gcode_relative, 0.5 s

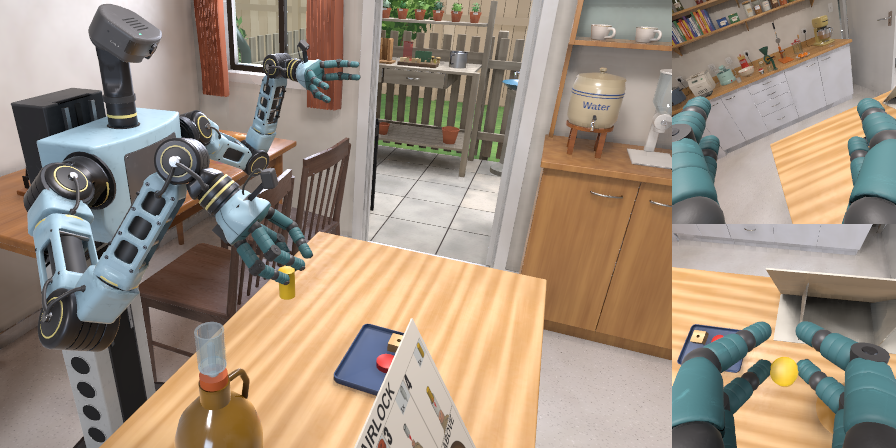R 557 -319 1131, 76 1 -65, 1 -100 0, 18, tips 19 -17 131, 19 17 131, -19 18 131, -19 -18 131. L 447 376 1278, 92 -37 -7, -38 -87 -32, 112, tips 19 66 131, 19 -66 131, -19 -66 131, -19 66 131. Base. Camera 780 -949 1517, -22 87 -43, 97 26 3

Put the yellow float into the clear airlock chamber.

T1 G91 G1 X-35.0 Y-100.5 Z38.4 A0.3 B0.0 C-9.6 S18.8
T1 M100 (middle) 0.0 -1.3 0.0
T1 M100 (ring) 0.0 1.1 -0.1
T2 G91 G1 X-0.1 Y-0.3 Z0.1
